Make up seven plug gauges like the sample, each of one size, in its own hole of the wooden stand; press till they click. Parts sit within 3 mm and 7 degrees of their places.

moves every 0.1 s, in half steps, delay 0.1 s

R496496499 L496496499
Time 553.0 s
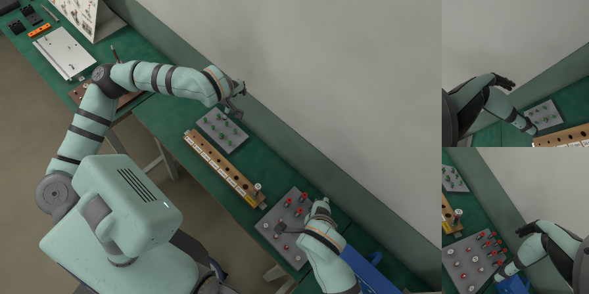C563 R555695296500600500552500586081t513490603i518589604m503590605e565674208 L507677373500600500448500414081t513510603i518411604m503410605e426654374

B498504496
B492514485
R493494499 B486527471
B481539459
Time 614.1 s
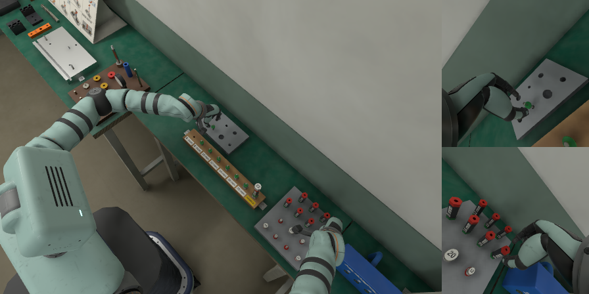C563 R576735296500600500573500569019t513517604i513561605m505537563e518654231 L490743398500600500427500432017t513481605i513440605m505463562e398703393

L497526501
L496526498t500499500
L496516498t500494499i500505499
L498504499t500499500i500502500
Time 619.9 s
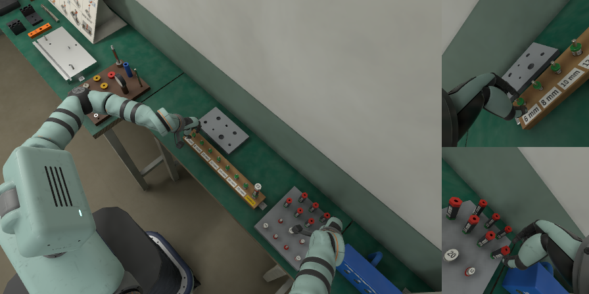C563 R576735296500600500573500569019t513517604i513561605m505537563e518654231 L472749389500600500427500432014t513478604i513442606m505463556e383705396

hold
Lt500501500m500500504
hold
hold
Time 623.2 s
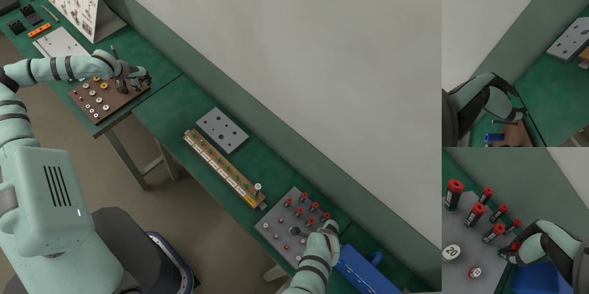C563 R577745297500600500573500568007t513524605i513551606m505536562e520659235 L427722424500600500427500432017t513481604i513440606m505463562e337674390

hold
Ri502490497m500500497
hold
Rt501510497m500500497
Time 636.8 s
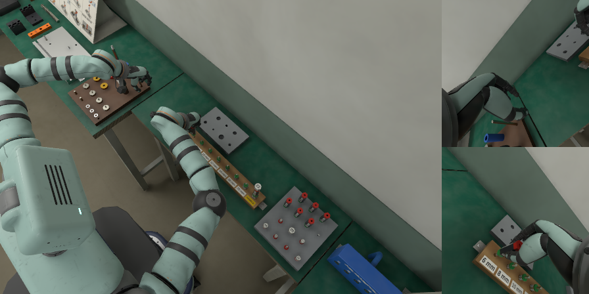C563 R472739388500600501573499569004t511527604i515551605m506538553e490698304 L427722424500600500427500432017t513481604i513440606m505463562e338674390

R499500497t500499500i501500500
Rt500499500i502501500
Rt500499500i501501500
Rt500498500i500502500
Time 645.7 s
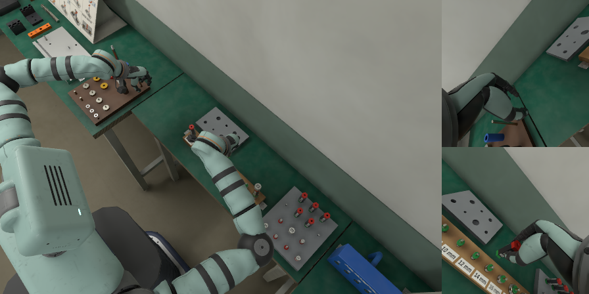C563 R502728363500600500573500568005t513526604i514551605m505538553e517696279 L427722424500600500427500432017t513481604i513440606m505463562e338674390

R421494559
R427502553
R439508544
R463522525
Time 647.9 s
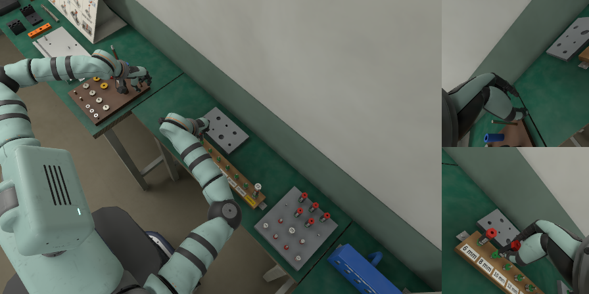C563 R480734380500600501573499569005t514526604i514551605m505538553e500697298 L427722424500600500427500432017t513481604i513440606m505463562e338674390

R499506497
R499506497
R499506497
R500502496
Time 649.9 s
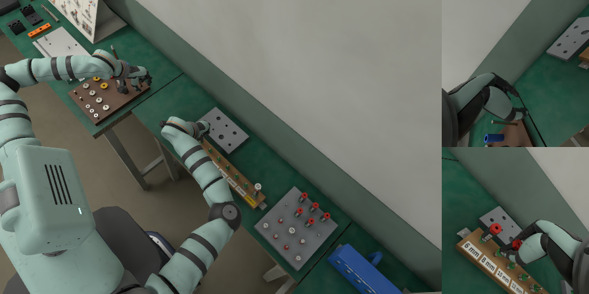C563 R480738380500600501573499569005t515526604i514550605m505538553e500700297 L427722424500600500427500432017t513481604i513440606m505463562e338674390

hold
hold
hold
R500504496
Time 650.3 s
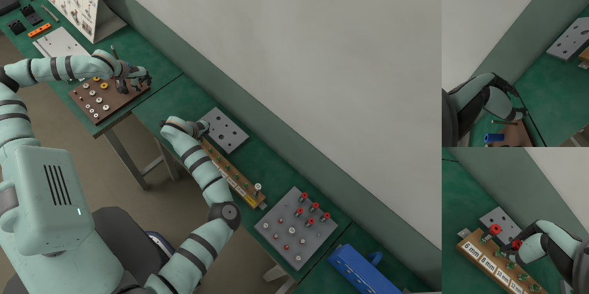C563 R480738380500600501573499569005t515526604i514550605m505538553e500700297 L427722424500600500427500432017t513481604i513440606m505463562e338674390

R500510496t501518494i502483493
R500506496t500506498i500494498
Rt500499500i500501500
Rt500499500
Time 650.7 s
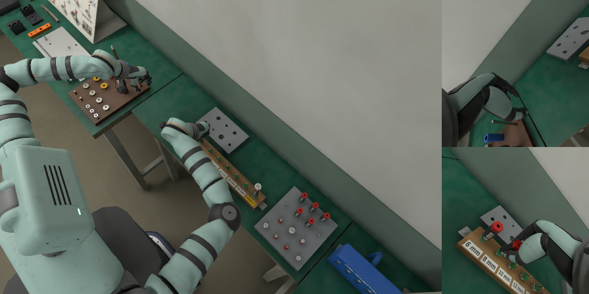C563 R480740380500600501573499569006t514526604i514551605m505538553e500701297 L427722424500600500427500432017t513481604i513440606m505463562e338674390

Rt500498500i500501500
Rt500498500i500502500
Rt500495500i500506500m500500501
Rt499494500i500508500m500499504
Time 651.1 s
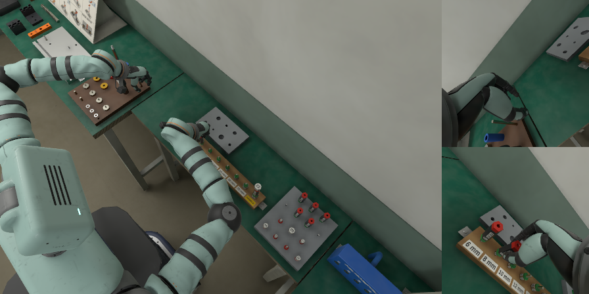C563 R480740380500600501573499569010t514523604i514553605m505538553e500701297 L427722424500600500427500432017t513481604i513440606m505463562e338674390

Ri499506500m500500505
Ri499504500m500500505
Rt499499500m500500505
Rm500499504
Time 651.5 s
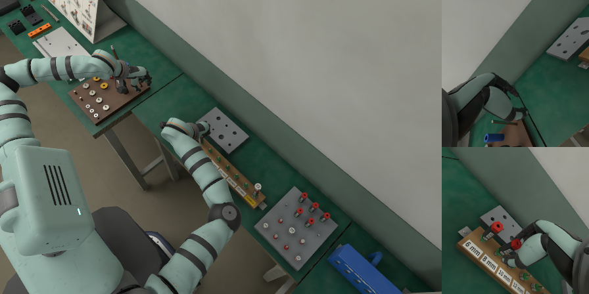C563 R480740380500600501573499569019t514518604i513561605m505537559e500701297 L427722424500600500427500432017t513481604i513440606m505463562e338674390

hold
Rm500500502
hold
Rm500501502
hold
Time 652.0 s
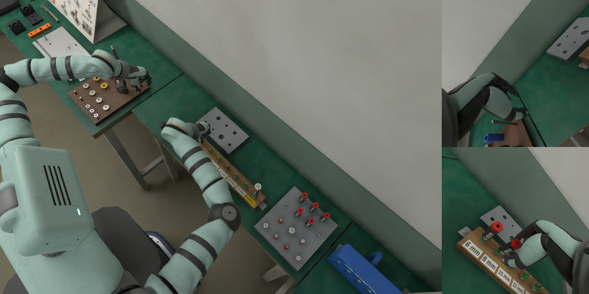C563 R480739380500600501573499569019t513517604i513561605m505536561e500700297 L427722424500600500427500432017t513481604i513440606m505463562e338674390

R499494497m500500502
R499474497
R506452494m500500502
R528450479m499500500
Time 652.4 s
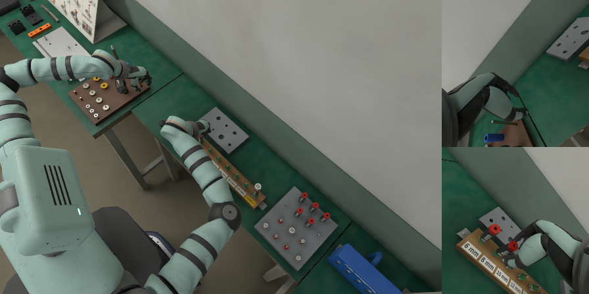C563 R481734380500600501573499569019t513517604i513561605m505536563e500698297 L427722424500600500427500432017t513481604i513440606m505463562e338674390

R552460460m500500499
R572476448
R585492442
R587500441
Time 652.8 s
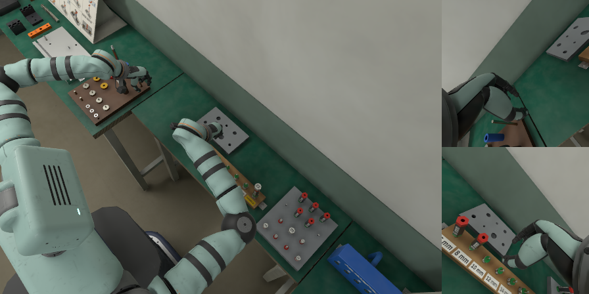C563 R493729371500600501573499569019t513517604i513561605m505536563e509697290 L427722424500600500427500432017t513481604i513440606m505463562e338674390

R587500441
R586500440
R586500440
R587500441
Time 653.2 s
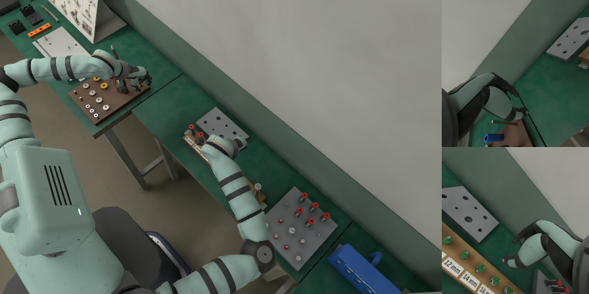C563 R515730357500600501573499569019t513517604i513561605m505536563e522699269 L427722424500600500427500432017t513481604i513440606m505463562e338674390

R587498441
R587500441
R587500441
R586498440
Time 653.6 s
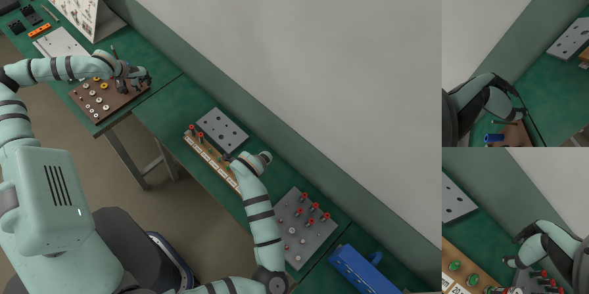C563 R533730345500600501573499569019t513517604i513561605m505536563e526699257 L427722424500600500427500432017t513481604i513440606m505463562e338674390

R586500440
R585500442
R587500443
R587500443
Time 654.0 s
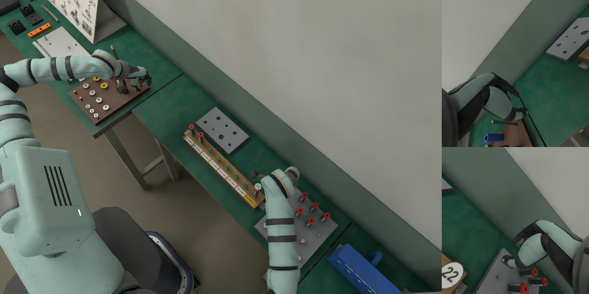C563 R552731332500600501573500569019t513517604i513561605m505536563e529698243 L427722424500600500427500432017t513481604i513440606m505463562e338674390

R585500442
R577500447
R565502453
R542514470
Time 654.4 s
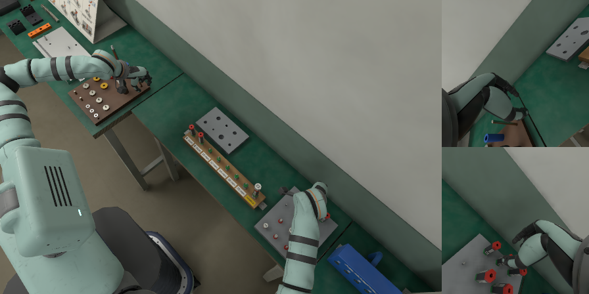C563 R572732319499600501573500569019t513517604i513561605m505536563e529697234 L427722424500600500427500432017t513481604i513440606m505463562e338674390

R519524486
R505518496
R498506499
hold
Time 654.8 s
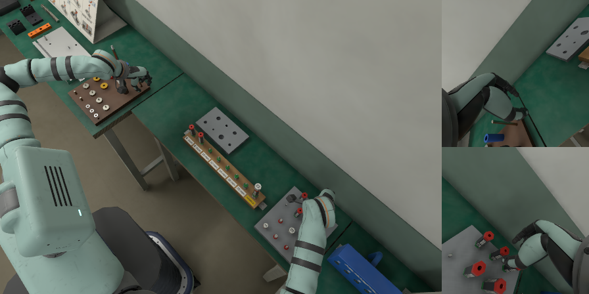C563 R575736318500600501573500569019t513517604i513561605m505536563e528699233 L427722424500600500427500432017t513481604i513440606m505463562e338674390

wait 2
R499498497
R499500497
R498512499
R496528498e498508504
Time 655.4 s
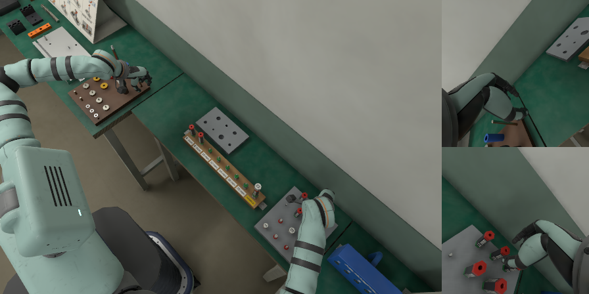C563 R575736318500600501573499569019t513517604i513561605m505536563e528699233 L427722424500600500427500432017t513481604i513440606m505463562e338674390

R498534499
R498532499t500502500i500498500
R498520499t500504499i500496499m500500499
R499506497t500501500i500498500m499500500
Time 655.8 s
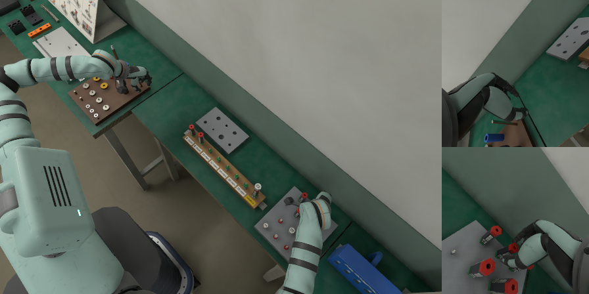C563 R574744318500600501573500569018t513518604i513561605m505536563e528701233 L427722424500600500427500432017t513481604i513440606m505463562e338674390

Rt500503500i500497500m500500499
Rt500499500i500501500m500500501
Rt500503500i500497500m501500500
Rt500507499i500493499m500500498
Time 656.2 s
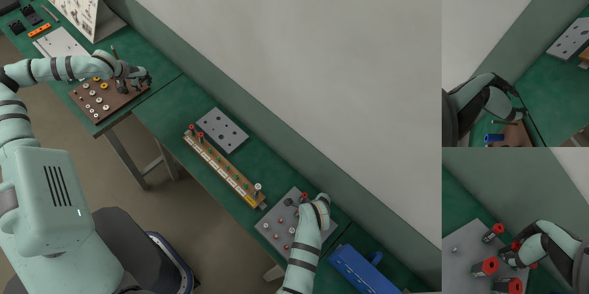C563 R574745318500600501573500569015t513520604i513559605m505536562e528702233 L427722424500600500427500432017t513481604i513440606m505463562e338674390

Rt500510498i501490498m500500497
Rt500510498i501491498
Ri501493498m500500497
Rt501507498i501493498
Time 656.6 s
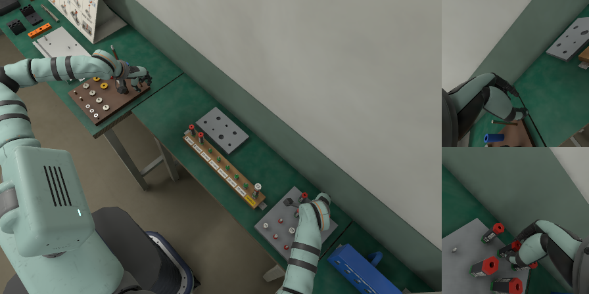C563 R574745318500600501573500569005t513526603i513552604m505536559e528702233 L427722424500600500427500432017t513481604i513440606m505463562e338674390

Rt501508498i501492498m500500497
hold
Rm500500497
Rt501508498
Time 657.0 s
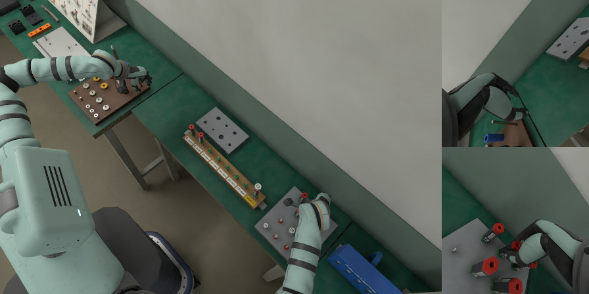C563 R574745318500600501573499569005t513527604i513552605m506536556e528702233 L427722424500600500427500432017t513481604i513440606m505463562e338674390

hold
Ri501491498m500501498
hold
R498498499
R497498501
hold
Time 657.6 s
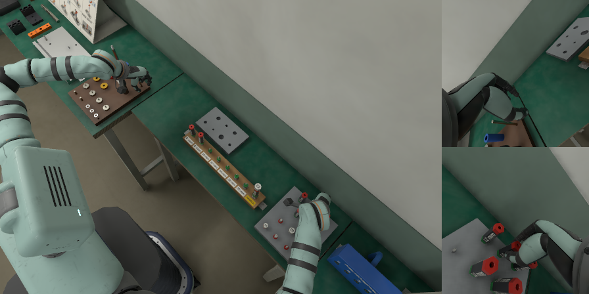C563 R574745318500600501573499569005t513527604i513551605m506537553e528702233 L427722424500600500427500432017t513481604i513440606m505463562e338674390

hold
hold
R499484497
R496466498
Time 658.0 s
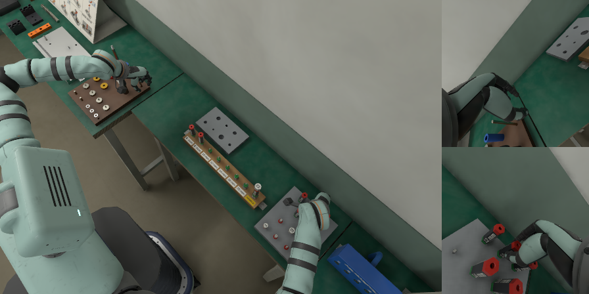C563 R574744318500600501573500569005t513526604i513551605m506537553e528702233 L427722424500600500427500432017t513481604i513440606m505463562e338674390

R493444501
R486428504
R468422517
R448426528
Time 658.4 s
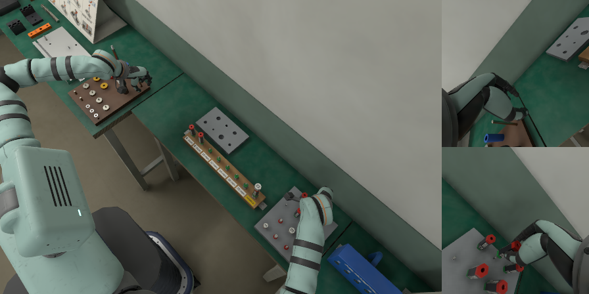C563 R572732319500600501573499569005t513526604i513551605m506537553e529697233 L427722424500600500427500432017t513481604i513440606m505463562e338674390

R428452540
R413482550
R408496554
R407498556
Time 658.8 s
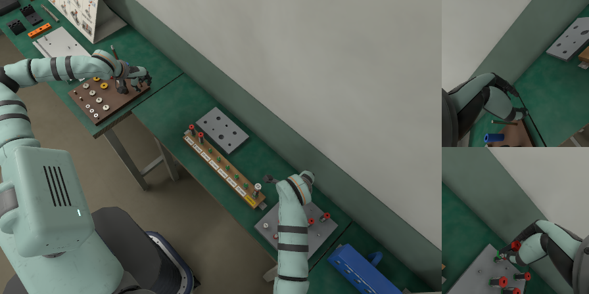C563 R555724329500600501573499569005t513526604i513551605m506537553e529693238 L427722424500600500427500432017t513481604i513440606m505463562e338674390

R407498556
R408498554
R407498552
R407500552
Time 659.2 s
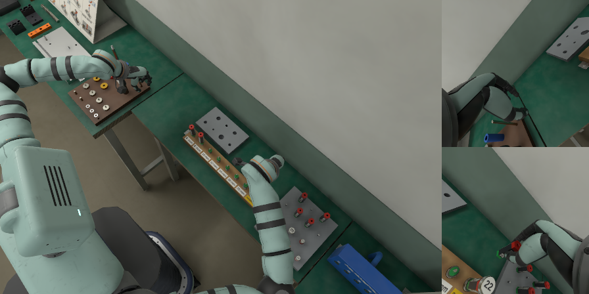C563 R535724342500600501573499568005t513526604i513551605m506537553e528694251 L427722424500600500427500432017t513481604i513440606m505463562e338674390

R408500554
R408498554
R409498553
R409498553
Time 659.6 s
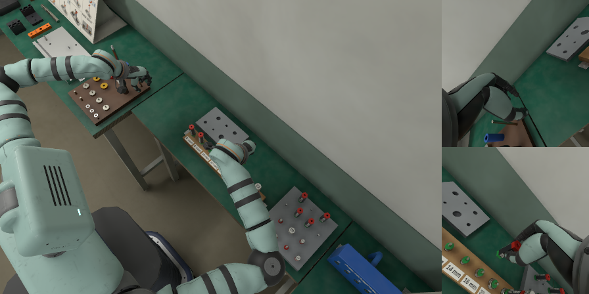C563 R514725355500600501573499569005t513526604i513551605m506537553e524694267 L427722424500600500427500432017t513481604i513440606m505463562e338674390

R406498553
R410502551
R420510545
R434520537
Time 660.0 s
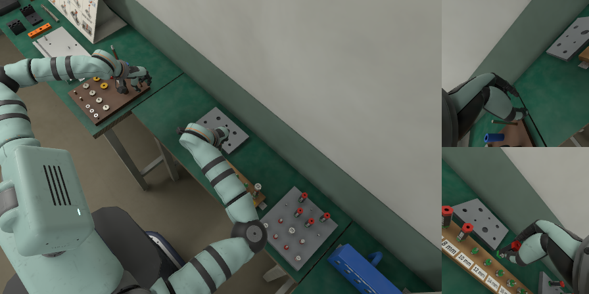C563 R492727369500600500573500568005t513526604i513551605m506537553e512693287 L427722424500600500427500432017t513481604i513440606m505463562e338674390

R462530520
R488534505
R500522496
R500508496
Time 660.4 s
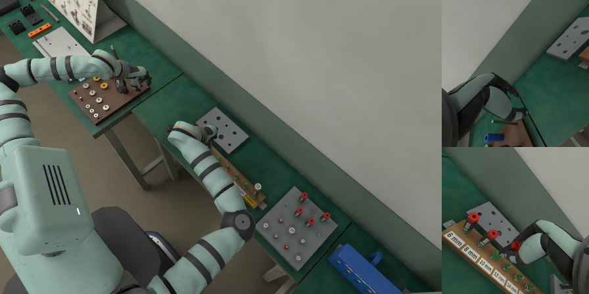C563 R487733372500600501573500569005t513526604i513551605m506537553e508696290 L427722424500600500427500432017t513481604i513440606m505463562e338674390

hold
R499496497
hold
hold
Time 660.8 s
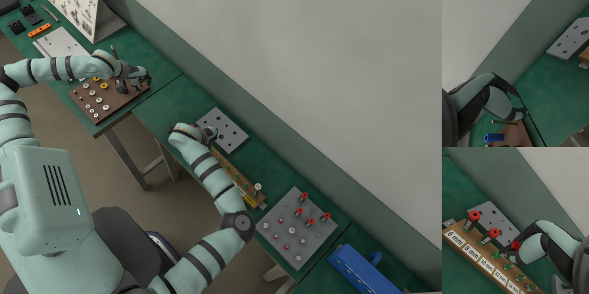C563 R487734372500600501573500569005t513526604i513551605m506537553e508697290 L427722424500600500427500432017t513481604i513440606m505463562e338674390

hold
hold
R500496496
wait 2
R503500499
R503504499
R501506498
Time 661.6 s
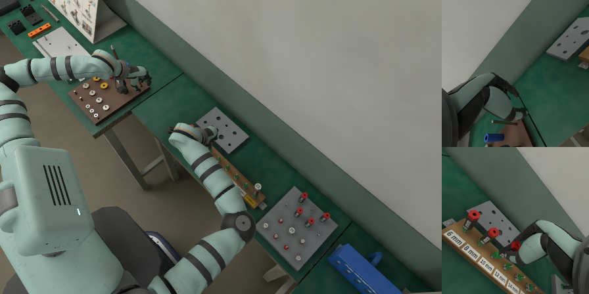C563 R488734372500600501573500569005t513526604i513551605m506537553e508697290 L427722424500600500427500432017t513481604i513440606m505463562e338674390

R501506498
R499506497
R499506497
hold
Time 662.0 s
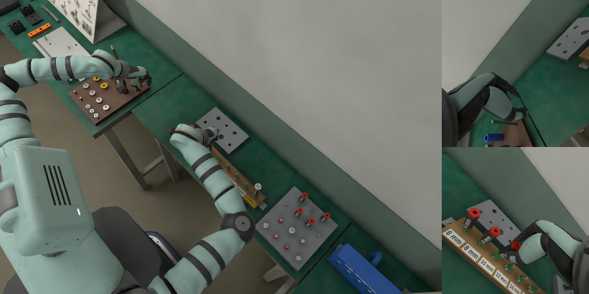C563 R488736372500600501573499569005t513526604i513551605m506537553e508698290 L427722424500600500427500432017t513481604i513440606m505463562e338674390

hold
hold
R500504496t502515495i503485494m500500501
R498510495t503521492i504479490
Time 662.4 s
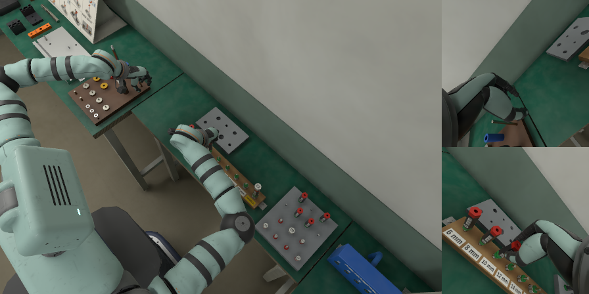C563 R488737372500600501573500569005t513527604i513551605m506537553e508699290 L427722424500600500427500432017t513481604i513440606m505463562e338674390

R499514493
R501516494t502522491i503479490m500501500
R500518496
R499522497
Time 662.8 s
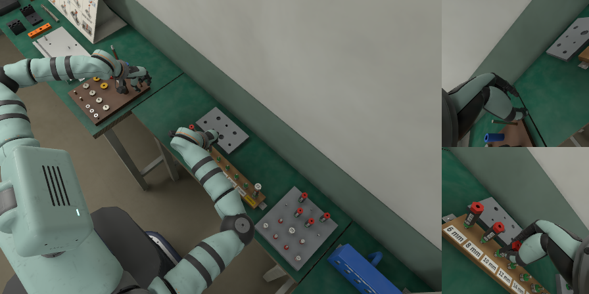C563 R488739372500600501573499569004t513527604i514550604m506538553e508700289 L427722424500600500427500432017t513481604i513440606m505463562e338674390

R501522498
hold
R500502496
R500490496
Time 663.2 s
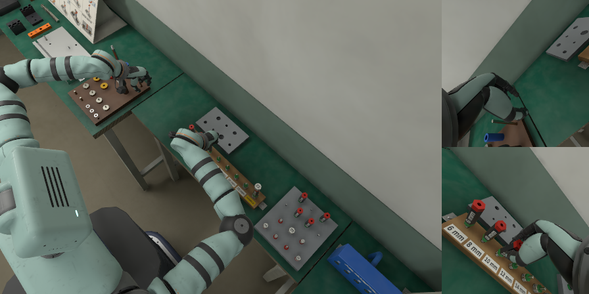C563 R488741372500600501573499569005t513527604i515550604m506539553e508701289 L427722424500600500427500432017t513481604i513440606m505463562e338675390

R499484497
R499480497
R498482495
hold
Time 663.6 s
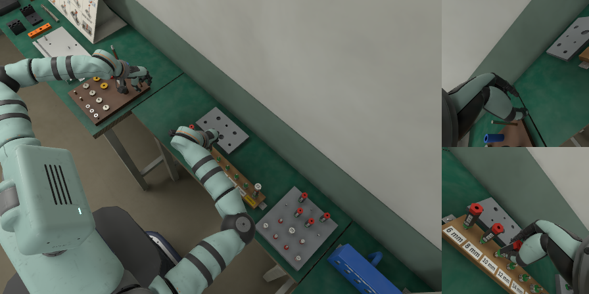C563 R488738372500600501573500569004t511527604i516550604m506538553e508700289 L427722424500600500427500432017t513481604i513440606m505463562e338674390

hold
Rt505522491
hold
hold
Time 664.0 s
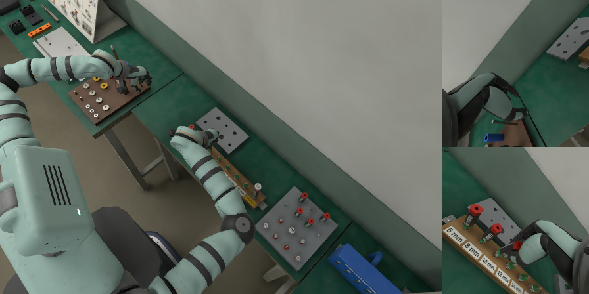C563 R488738372500600501573499569004t511527604i516550604m506538553e508699289 L427722424500600500427500432017t513481604i513440606m505463562e338674390

hold
R499502497
R500508500t504517494i501484494
Rt502506498i500495498
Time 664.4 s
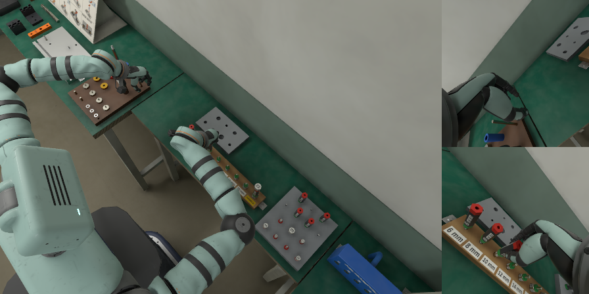C563 R488738372500600501573499569005t511527604i516550604m506538553e508699289 L427722424500600500427500432017t513481604i513440606m505463562e338674390

R499500497t500499500i500501500
Rt500499500
Rt500498500i500501500
Rt500498500i500502500
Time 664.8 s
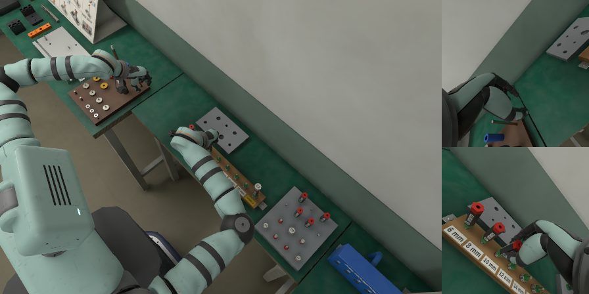C563 R488739372500600501573499569008t511525604i516553605m506538553e508700289 L427722424500600500427500432017t513481604i513440606m505463562e338674390

Rt500493500i500506500m500499501
Rt501493500i499508500m500499504
Ri498505500m500500505
Ri498503500m500500505
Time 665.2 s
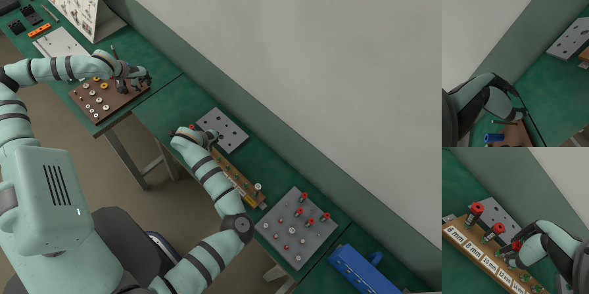C563 R488739372500600501573499569018t512518604i515560605m506537557e508700289 L427722424500600500427500432017t513481604i513440606m505463562e338674390

Rt501499501m500500505
Rm500499504
Ri499501500
hold
